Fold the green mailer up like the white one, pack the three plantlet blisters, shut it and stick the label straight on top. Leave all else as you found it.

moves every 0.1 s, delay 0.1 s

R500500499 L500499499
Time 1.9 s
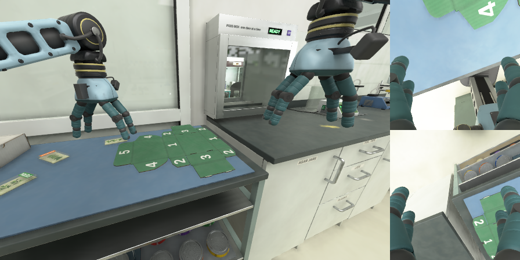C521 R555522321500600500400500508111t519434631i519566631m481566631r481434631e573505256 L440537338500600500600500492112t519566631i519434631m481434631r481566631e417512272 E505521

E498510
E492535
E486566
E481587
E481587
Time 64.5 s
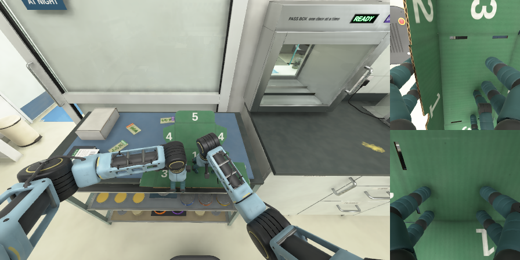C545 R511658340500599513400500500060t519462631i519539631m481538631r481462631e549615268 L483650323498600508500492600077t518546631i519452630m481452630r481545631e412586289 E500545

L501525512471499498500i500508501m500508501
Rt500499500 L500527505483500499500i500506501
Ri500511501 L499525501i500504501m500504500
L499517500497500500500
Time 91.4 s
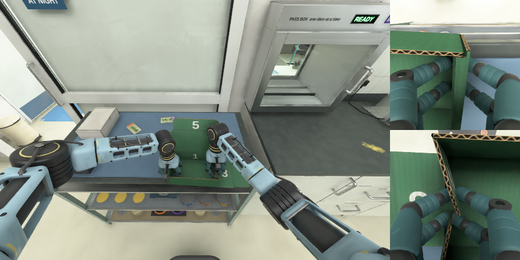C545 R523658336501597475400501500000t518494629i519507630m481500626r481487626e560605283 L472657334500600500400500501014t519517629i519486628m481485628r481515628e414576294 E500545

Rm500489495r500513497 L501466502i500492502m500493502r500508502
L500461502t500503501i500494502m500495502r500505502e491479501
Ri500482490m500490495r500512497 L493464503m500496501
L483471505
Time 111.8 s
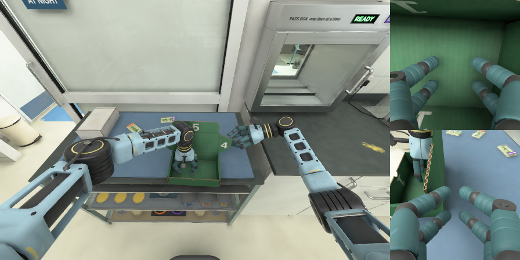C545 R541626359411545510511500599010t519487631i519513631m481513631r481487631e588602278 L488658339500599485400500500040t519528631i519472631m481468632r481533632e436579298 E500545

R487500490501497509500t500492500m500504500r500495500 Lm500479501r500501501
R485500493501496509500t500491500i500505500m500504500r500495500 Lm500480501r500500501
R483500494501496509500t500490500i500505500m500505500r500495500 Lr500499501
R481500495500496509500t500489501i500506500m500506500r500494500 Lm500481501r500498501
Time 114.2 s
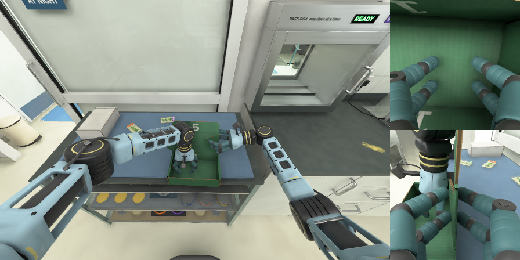C545 R518626354403524504504500600006t519486628i519508628m481508628r481489629e578608277 L488658339500599485400500500040t519528631i519472631m481468631r481531631e436579298 E500545

Rt500503499i500488494m500489495r500515493
Rt500503498i500487493m500488494r500517492 Lm500497503
Rt500504498i500485492m500486493r500518491 Lr500496500
Rt500504498i500484492m500485492r500519490 Lr500500501
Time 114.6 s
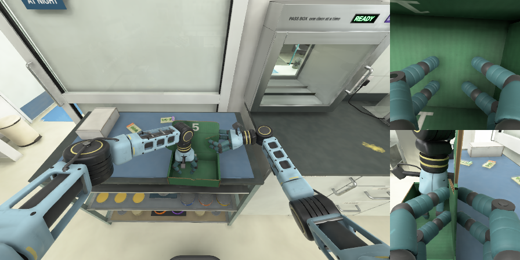C545 R517626354403524504504501600004t519487628i519508628m481507628r481489630e577608276 L488658339502599485400502501040t519528631i519472631m481471630r481516629e435580298 E500545

Rt500505498i500483491m500484492r500520489 Lr500504502
Rt500506498m500484491r500521489 Lr500507502
Ri500482490m500483491r500523488 Lm500495504r500509503
Rt500505498i500486492m500486493r500518491 Lr500511503
R501501500t500502500i500495498m500495498r500506498 Lr500514503
R502502500t500499500i500501500m500501500r500499500 Lr500516503
R504503499t500497500i500503500m500503500r500497500 Lr500517503
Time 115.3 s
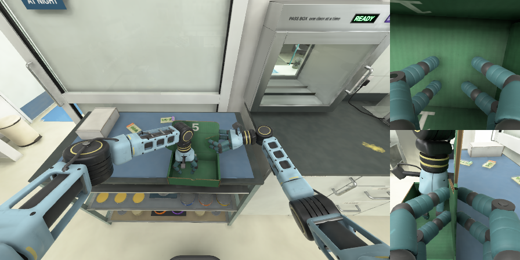C545 R517626354403524504504501600004t519487628i519508629m481508628r481488630e577608276 L489658339503599484400503501040t519528631i519472631m481473631r481517629e435580298 E500545

R508503498t500495500i500504500m500504500r500495500 Lr500519503
R517502496t500489502i500512501m500513501r500489500 Lm500493503r500519503
R526500494t500488502i500514501m500515501r500489500 L495514495m500492503r500520503
R536496492t500488502i500511501m500512501 L496509496497500504500r500521503
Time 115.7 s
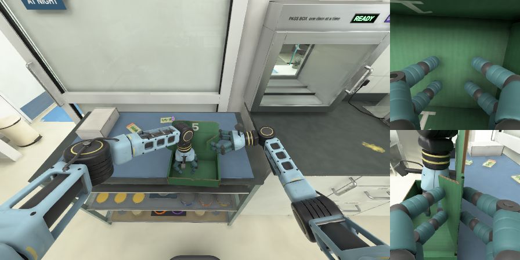C545 R521626353403524504504500600022t519478629i519517630m481516629r481480630e578608276 L489658339502599485400503501040t519528631i519472631m481474631r481521629e435580298 E500545

R543492490t499491501i500506501m500506501r500496501 L498503497501501503500m500491503r500521503
R551487488t500499501i500502501r500499501 L507501500513501503500m500490503r500521502
R553484486t500505501 L517500504525502501500t500503500i500497500m500487502r500520501
R540486488t500506500 L524500510533503500500
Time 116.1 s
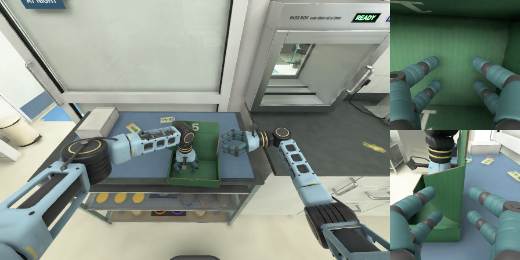C545 R535623349403524504505500600039t519470631i519525631m481525630r481475631e585608271 L490658338500600491400500502040t519528631i519472631m481473632r481538632e434579297 E500545

R524491492 L526498515533503499500t500505500i500495500m500485500r500497499e502492503
L520497523524503499500m500497498r500490499
L512499530t500501500i500497500m500496497r500502499
R498500499 L505500536t500495499i500506499m500507498r500498500
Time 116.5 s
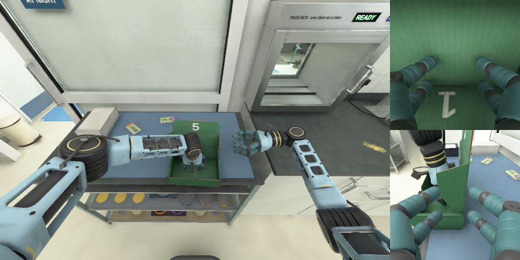C545 R543620347403524504504500600034t519475631i519525631m481525631r481475631e590606268 L497657345500597524400499505048t519533631i519469631m481460633r481539631e433576298 E500545

L502501538502500499500t500489498i500515497m500515498r500490500
L501501539t500489498i500516497m500518498r500485499
L501501536t500506501i500491501m500501500r500495500
L500500525t500511502i500484503m500494501
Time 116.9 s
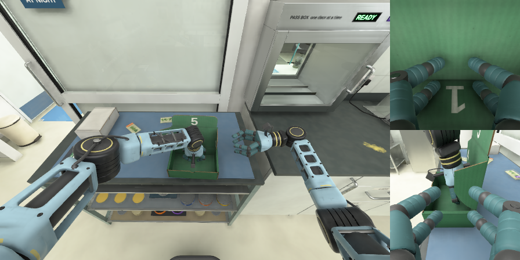C545 R543621347403524504504500600034t519475631i519525631m481525631r481475631e591606268 L498657357501597525400500505025t519523629i519481629m481473630r481532631e440577298 E500545

L499500513t500513502i500486502m500491501r500503500
Lt500509501i500490501m500492500r500503500
Lt500506501m500494500
Li500494501r500501500
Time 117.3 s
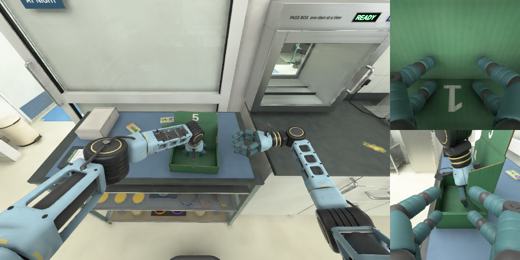C545 R543621347403524504504500600034t519475631i519525631m481525631r481475631e590606268 L498657362501597526400500505053t519536631i519467631m481465631r481534631e446578297 E500545

Lt500503500i500496500m500499500
Lt500497499i500505499m500506499r500495499
Lt500490499i500515498m500515498r500486498
R498499498 Lt500483497i500524495m500523495r500477495
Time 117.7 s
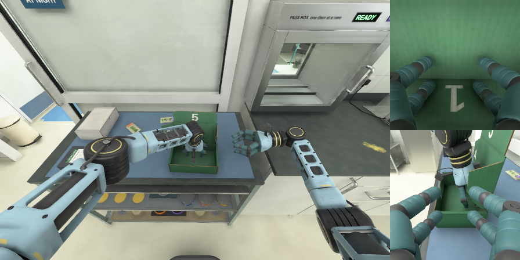C545 R543621347403524504504500600034t519475631i519525631m481525631r481475631e590606268 L498657362501597526400500505055t518536631i519465631m481466631r481532631e446578297 E500545

Lt500485498m500519496r500482496
Lt500494499i500506499m500506499r500496499
R499499498 Lt500512502i500483503m500483503r500518503
Lt500516503
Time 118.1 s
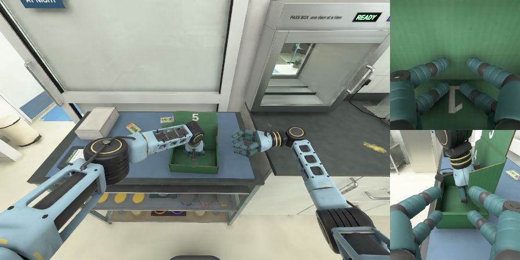C545 R543620347403524504504500600034t519475631i519525631m481525631r481475631e591607267 L498657362501597526400500505022t518523629i519484628m481483628r481516628e446578297 E500545

Lt500516502
Lt500511501i500492501
Lt500508500i500497500
L498498493t500505500
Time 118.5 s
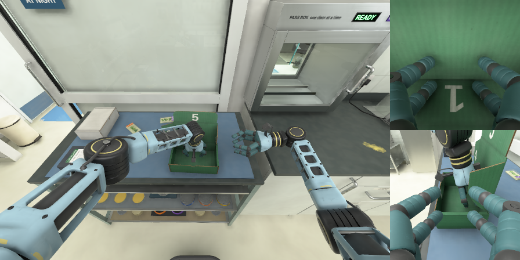C545 R543620347403524504504500600034t519475631i519525631m481525631r481475631e590607268 L498657362501597526400499505054t518537631i519467631m481466631r481533631e446578297 E500545

L498490479t500502500
L497478468i500498500e468485505
L497466464t500495500i500499501e466478506
L496457468t500494499
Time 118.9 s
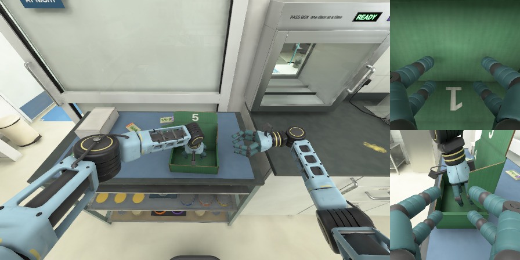C545 R543621346403524504504500600034t519475631i519525631m481525631r481475631e590607267 L498653356501596527400500505058t518540631i519466631m481466631r481533631e441576298 E500545

L497452473
L490450475498500500500t500497500
L473451473496499500500
L455452471493499500500
